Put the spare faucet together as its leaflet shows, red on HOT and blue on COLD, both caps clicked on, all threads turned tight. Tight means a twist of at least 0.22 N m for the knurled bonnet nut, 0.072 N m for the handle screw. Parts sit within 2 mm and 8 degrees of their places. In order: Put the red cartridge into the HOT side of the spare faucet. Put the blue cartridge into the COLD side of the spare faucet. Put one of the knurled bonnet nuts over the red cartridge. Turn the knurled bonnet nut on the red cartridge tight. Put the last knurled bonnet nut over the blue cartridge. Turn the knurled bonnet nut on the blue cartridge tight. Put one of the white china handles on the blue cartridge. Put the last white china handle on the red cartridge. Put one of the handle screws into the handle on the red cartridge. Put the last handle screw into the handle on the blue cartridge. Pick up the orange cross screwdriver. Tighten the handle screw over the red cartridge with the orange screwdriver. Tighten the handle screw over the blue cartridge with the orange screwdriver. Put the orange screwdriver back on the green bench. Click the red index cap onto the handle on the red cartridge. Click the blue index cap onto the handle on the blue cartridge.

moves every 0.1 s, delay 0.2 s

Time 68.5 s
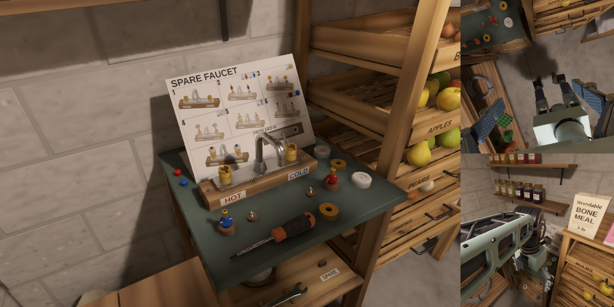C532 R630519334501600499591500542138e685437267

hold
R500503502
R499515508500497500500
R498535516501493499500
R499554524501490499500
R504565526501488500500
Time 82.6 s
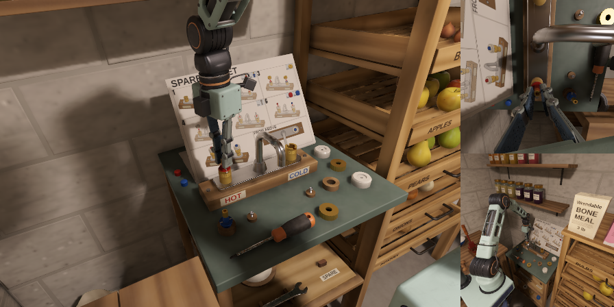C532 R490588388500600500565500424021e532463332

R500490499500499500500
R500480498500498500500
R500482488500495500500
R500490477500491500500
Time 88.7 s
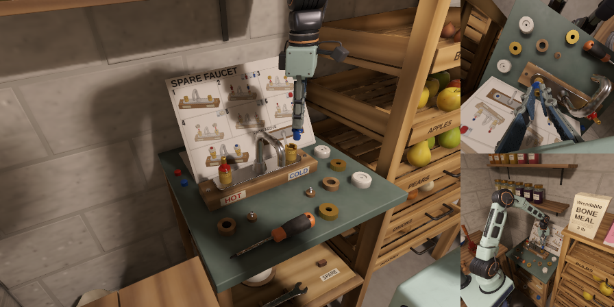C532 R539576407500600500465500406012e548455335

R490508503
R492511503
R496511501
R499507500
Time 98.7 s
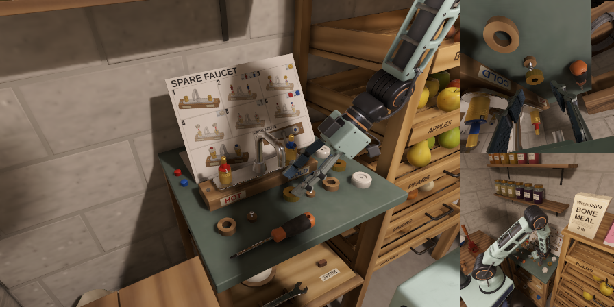C532 R533604381433574493510500401062e593470359

R500507500
R500504500
hold
hold
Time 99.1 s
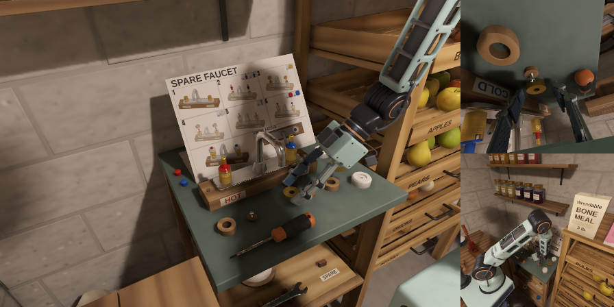C532 R533610381433574493511500401062e595475363

R500500500500500500474
hold
hold
hold
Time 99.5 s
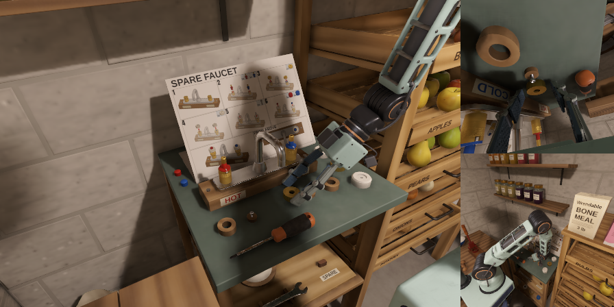C532 R533610381433574493510500401060e595475363

hold
hold
hold
R500500500500500500492
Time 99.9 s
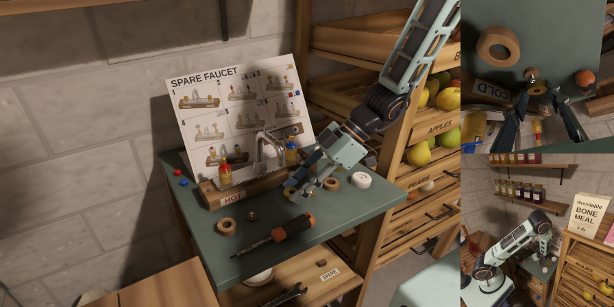C532 R533611381433574493510500401042e595475363

hold
hold
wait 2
R504490500500498499500
R508478499501496498500
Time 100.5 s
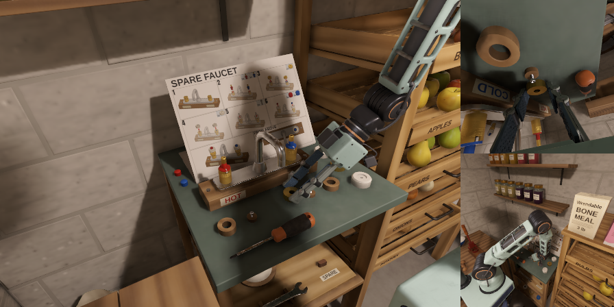C532 R533611381433574493510500401042e595475363

R514467496502491496500
R520459493502486495500
R517453486502481494500
R511451481502479494500
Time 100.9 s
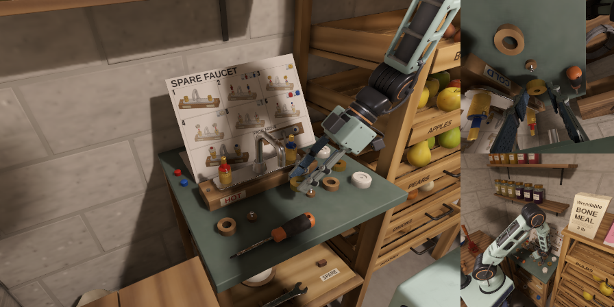C532 R537599380438577489520502402042e591466357

R502452475502477494500
R493455471501475495500
R481461470499474496500
R469468473498474497500
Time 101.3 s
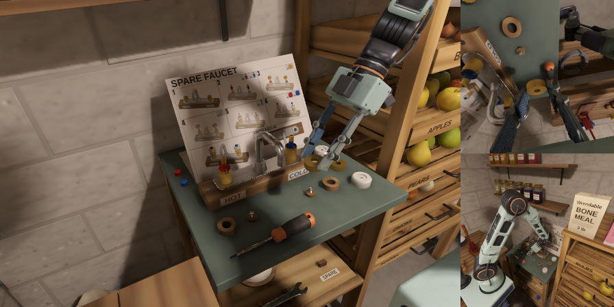C532 R541578371451583474550503414042e583451339

R456480482497474499500
R449493493496475500500
R447502507495475501500
R450507518495476502500
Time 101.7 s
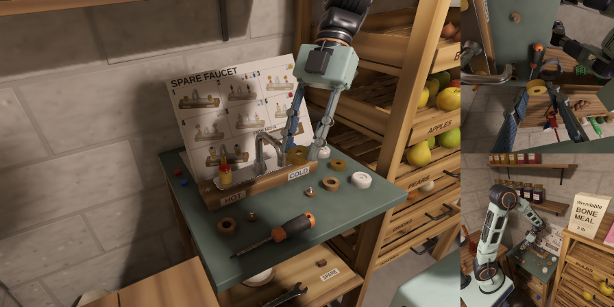C532 R526567361468584456580498440042e574447331

R454508526495478504500
R457507532494481505500
R460505536494483505500
R464505536495486504500
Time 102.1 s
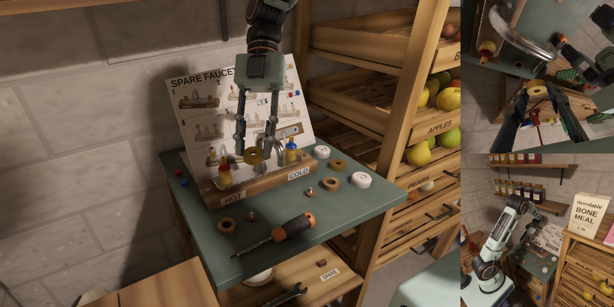C532 R505569369485579440596497472042e560462350

R474506528498493503500
R483507520500498502500
R492504511
hold
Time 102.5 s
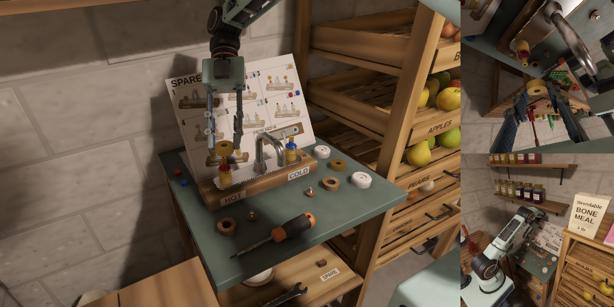C532 R491572383493574433599499489042e547486364

hold
R501500501500500500500
R500500501
hold
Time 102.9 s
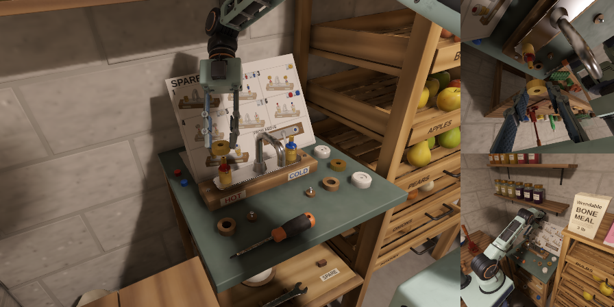C532 R490573384492575434599500489042e545490365

hold
hold
R501506508
R502512514
R501517512
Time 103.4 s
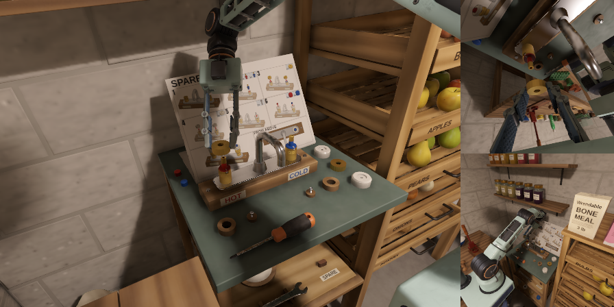C532 R490573385493574434599500489042e545490365

R501517507
R500514503
R500510502
R500506500
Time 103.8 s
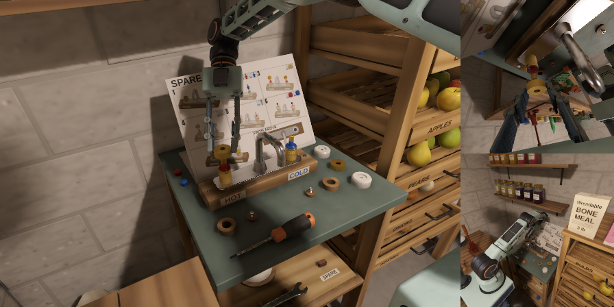C532 R490580389493574433599500489042e543498368

R500503500
hold
hold
hold
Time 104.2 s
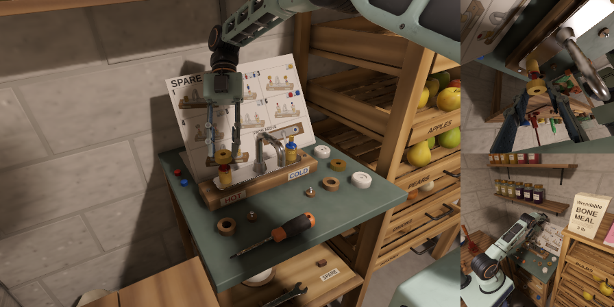C532 R490583390493574434599500489042e543500369

R500501500
R500503500
R500505500
R500506500
R500506500
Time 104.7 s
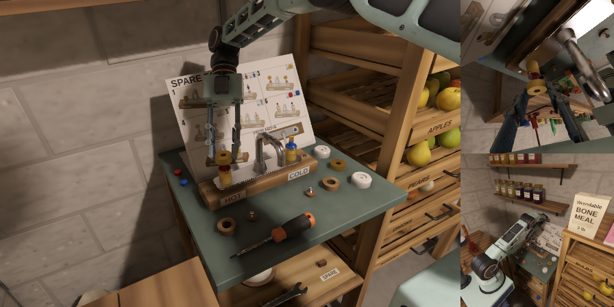C532 R490584390493574434599500489042e543500369

R500505500
R500505500
R500505500
R500505500
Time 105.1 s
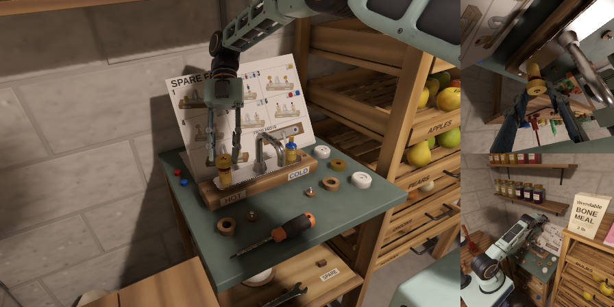C532 R490586390493574434599500489042e543502369

R500505500
R500506500
R500506500
R500505500
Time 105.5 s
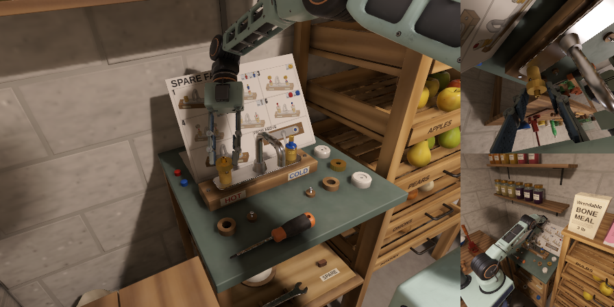C532 R490589390493574434599500489042e543503370

R500505500
R500504500
R500500500500500500500
hold
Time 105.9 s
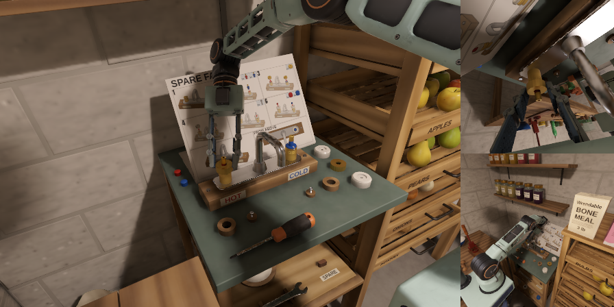C532 R490590390492574433599500489042e542504370

hold
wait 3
R501500500500500499518
hold
hold
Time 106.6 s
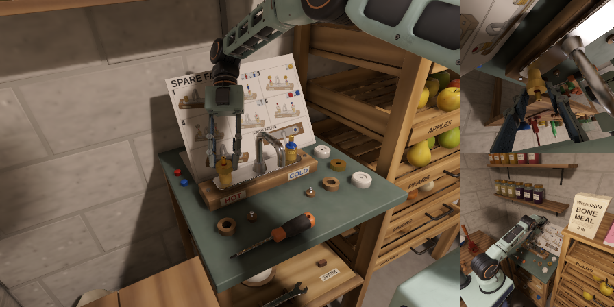C532 R490590390492574433599500489042e542504370

hold
R500500500500499501500
R500500500502495505500
R500500499505488510500
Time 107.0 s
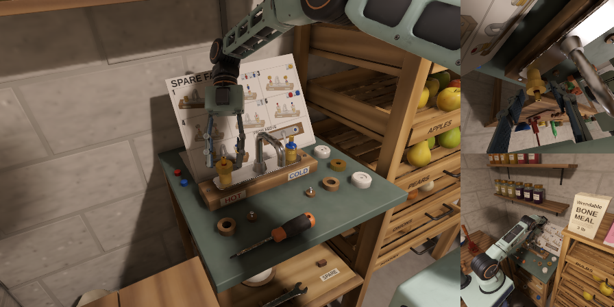C532 R490590390493574434599499489060e542504370

R500500499508479516500
R500500499511471521500
R499500499513466524500
R500500499513464524500
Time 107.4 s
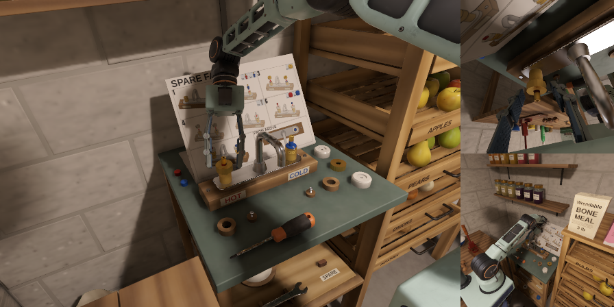C532 R490591389493577437599514507060e544500369

R500500500513463522500
R500500500513462520500
R500500499512461519500
R500500499512460518500
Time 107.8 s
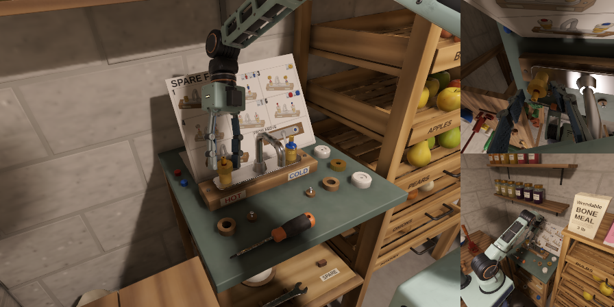C532 R490591389494586449570540560060e548491367

R500500500512460516500
R500500499512459514500
R500500499512458513500
R500500499511458512500e511491498
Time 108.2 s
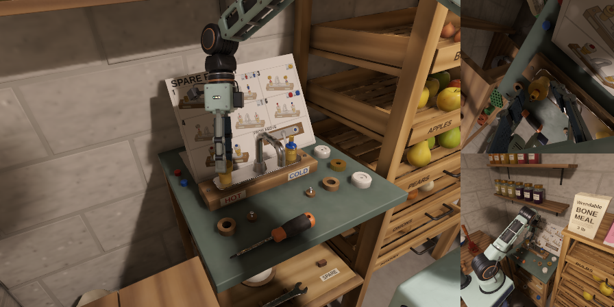C532 R490591389496593463510538592060e552484365

R500500499511457510500
R500500500511457508500
R500500499510457506500
R500500499510457505500
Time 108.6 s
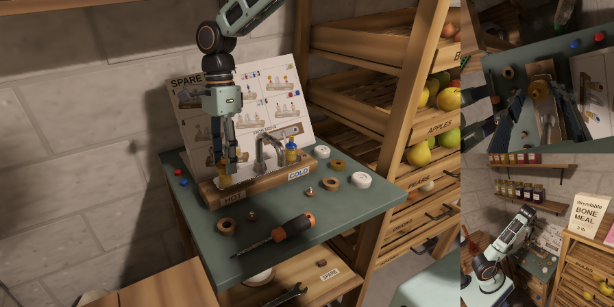C532 R490591388498597477446518582060e556479364

R500500499510458504500
R500500499509459502500
R500500499507467501500
R499500499505476500475
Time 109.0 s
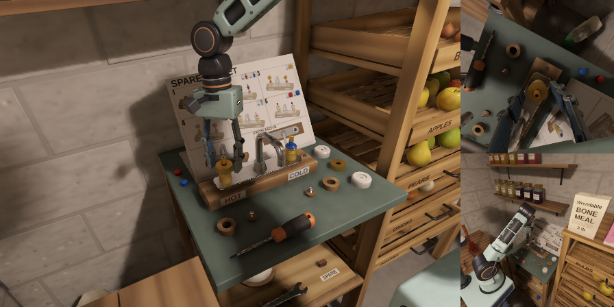C532 R490591388500600492405502532060e559476362

R500500500503487500500
hold
hold
hold
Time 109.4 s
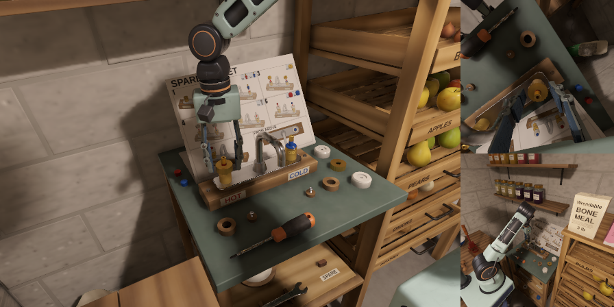C532 R490591388500600500400500494049e559474361

hold
R501500500500500499493
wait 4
R501500500500523500500
R501500500500547500500
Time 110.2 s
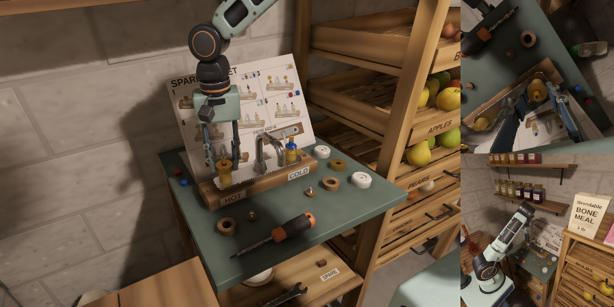C532 R490591388500600500400500494042e559474361

R501500500500555500500e489492490
R501501500500556500500
R501501500500555500500
R501501500500555500500
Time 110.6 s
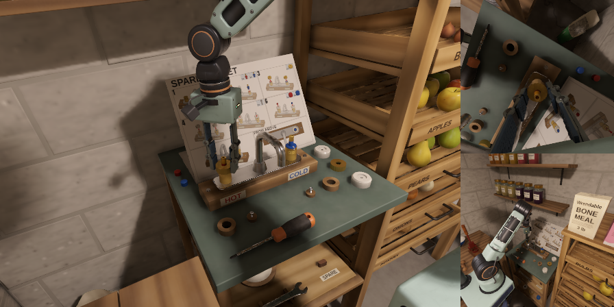C532 R490591388500600500412500547042e556471358

R501501500500557500500
R501501500500556500500
R501501499500556500500
R501501499500556500500
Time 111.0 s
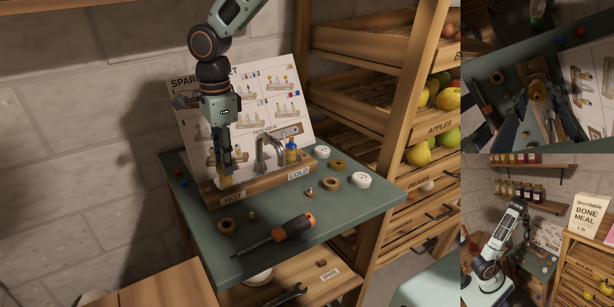C532 R490591388500600500475500597042e551468352

R501501499500556499500
R501501499500555499500
R501501499500556500500
R501501499500557500500
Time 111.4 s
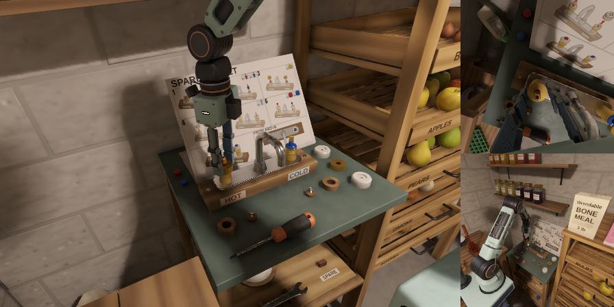C532 R490591388500600500555500583042e545466347

R501501499500556500500
R501501499499556500500
R501501499499555501500
R501501499500556501500
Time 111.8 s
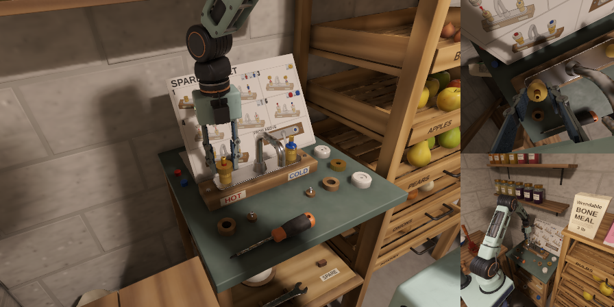C532 R490591388501600500599499513042e538465341

R500501499500555500500
R500500499500555500500e488501490
R500500499500556500500
R500500499500551500510
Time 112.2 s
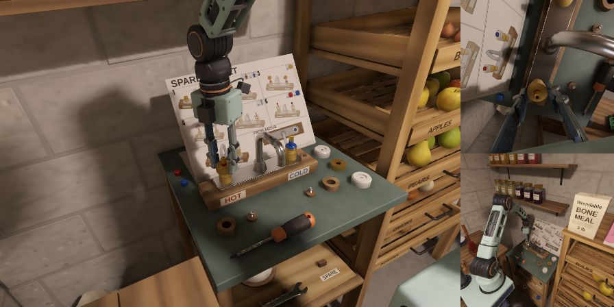C532 R490591388500600500577499436042e533465336

R500500499500532500500
hold
R500500501
R500500501500496500500
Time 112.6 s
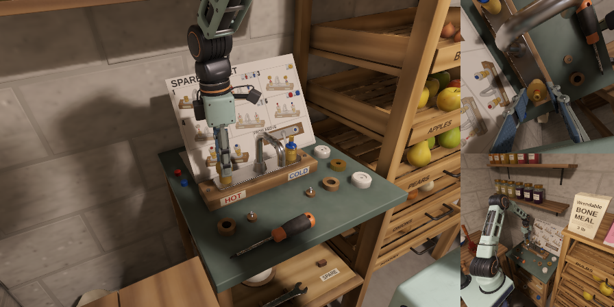C532 R490592387501600500518499402049e529466332

R500500500500475500500
R500500500500453500500
R500500500500443500500
R500500500500442500500
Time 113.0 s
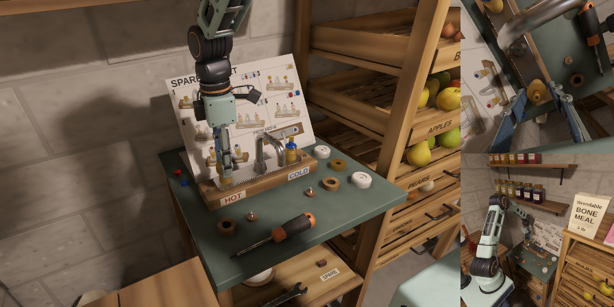C532 R490592387501600500532499405052e529465333

R500500500500440500500
R500500500500442500500
R500500500500441500500
R500500500500440500500
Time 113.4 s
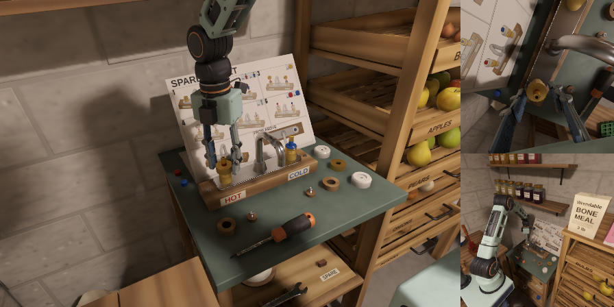C532 R490592388501600500594499465052e535465338

R500500500500441500500
R500500500500442499500
R500500500500441499500e516504515
R500500500500441500500
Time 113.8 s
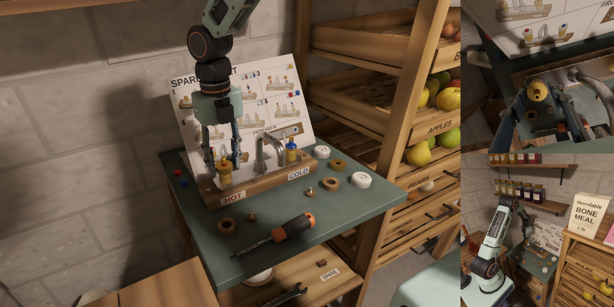C532 R490591388500600500586500551052e541465344

R501500501500442500500
R500501500500441500500
R500501500500441500500
R500500500500440500500
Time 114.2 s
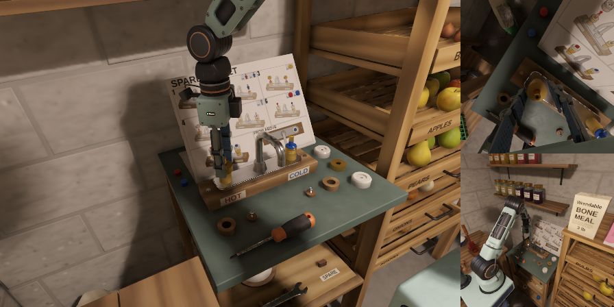C532 R490591388501600500513500599052e548467350

R500500499500442499500
R500500500500442499500
R500500500500441500500
R501500500499441500500
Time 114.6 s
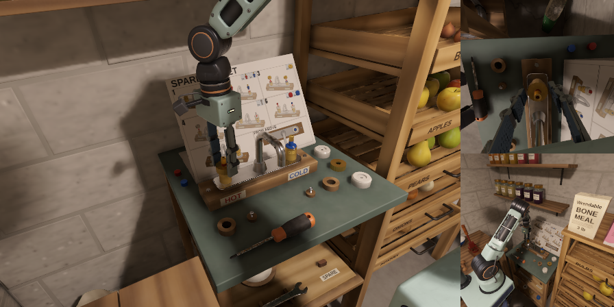C532 R490591388501600500431500572052e554470356

R500501500500442500500
R499501500500446500484
R500500499500467499500e508509509
R500500500500489500500
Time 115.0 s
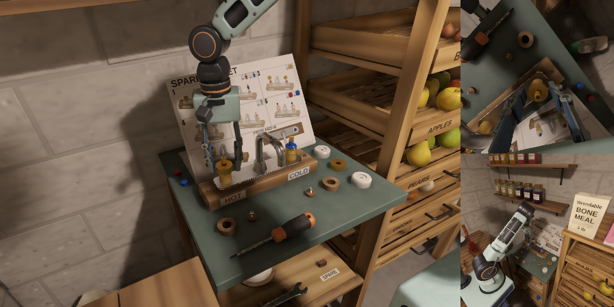C532 R490592388500600500400500490052e560475361

hold
hold
R501500500500501500492
hold
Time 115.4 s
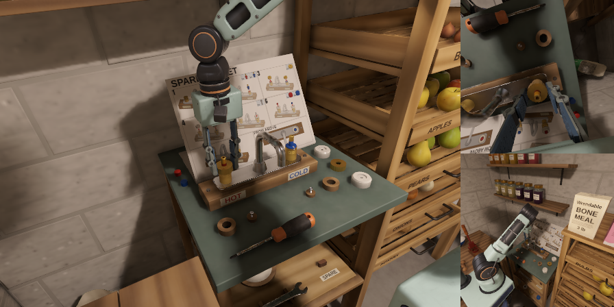C532 R490592387501600500408501461042e562477364

hold
R501500500500525500500
R501500500500550500500
R501500500500560500500
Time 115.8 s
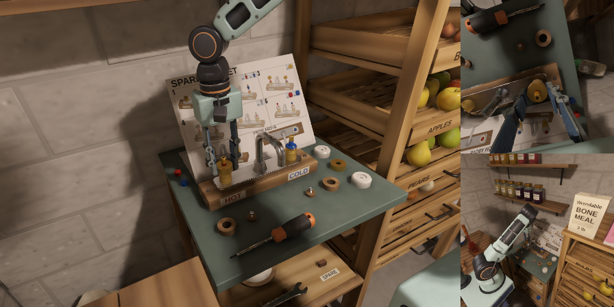C532 R490592387501600500408501462042e562477364

R501500500500560500500
R501500500500559500500
R501500500500560500500
R502500500500561500500
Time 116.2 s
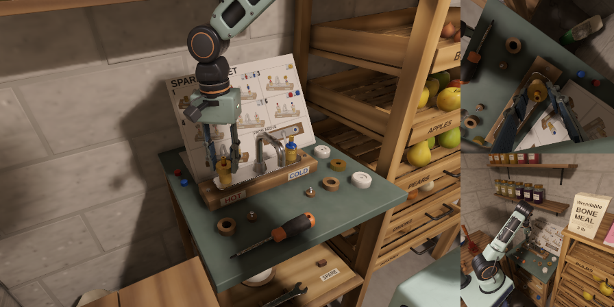C532 R490592387501600500408501540042e556472359

R502500500501560500500
R502500500501560500500
R502500500500560500500
R502500499500560500500
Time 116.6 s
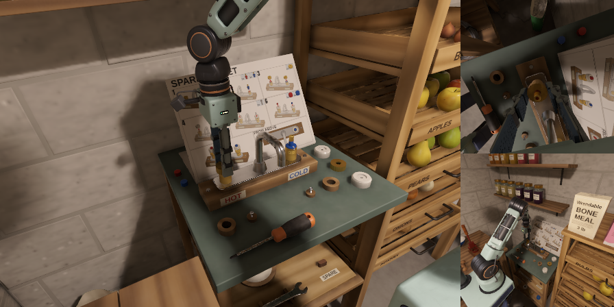C532 R490592388500600500475500597042e550468353

R502500499500560499500
R501500499500560499500
R501500499500560500500
R501500499500560500500e488499489
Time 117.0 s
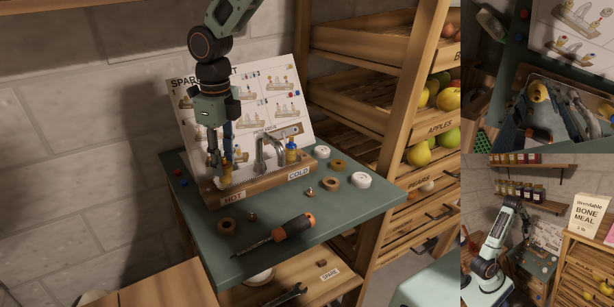C532 R490592388500600500560500580042e544466346

R501500498499560500500
R501500498499559500500
R501500498500560500500
R500500498500560500500
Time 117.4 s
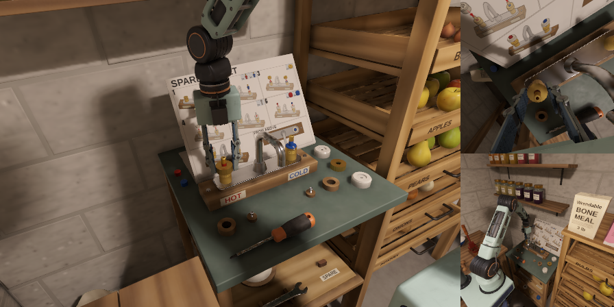C532 R490592388500600500600500503042e538465341

R500500498500560500500
R500500498500560501500
R500500499500555501510
R500500499500535500500
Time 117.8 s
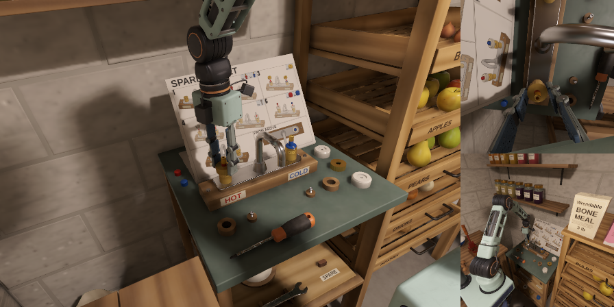C532 R490592388501600500564499423042e532465335

hold
R499500500501502500500
R499500500501496500500
R500500500500475500500
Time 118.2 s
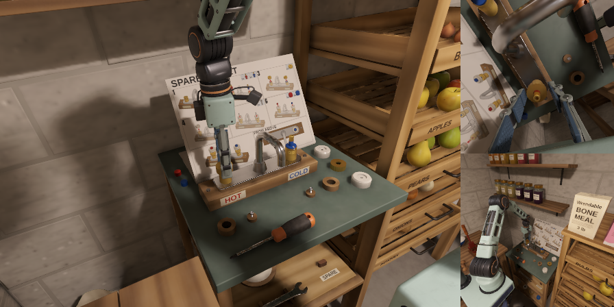C532 R490592387501600499517499401052e528466332

R500500500500453500500
R500500500500442500500
R500500500500441499500
R500500500500441499500
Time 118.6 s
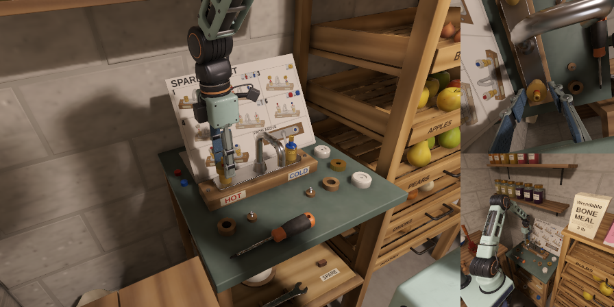C532 R490592388500600500551500414052e531465334

R500500500500442500500
R500500500500441500500
R500500500499442500500
R500500500499442500500
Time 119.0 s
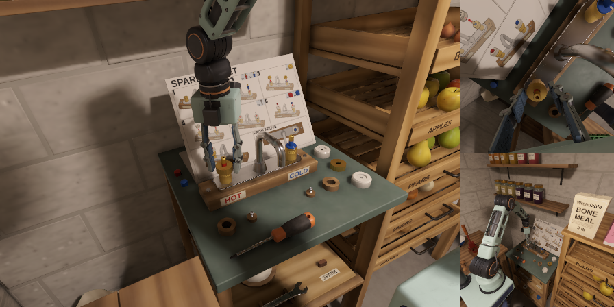C532 R490592387501600500599499487052e537465339

R501500501500441500500
R501500500500441499500e516504515
R500500499500442499500
R499500501500442500500
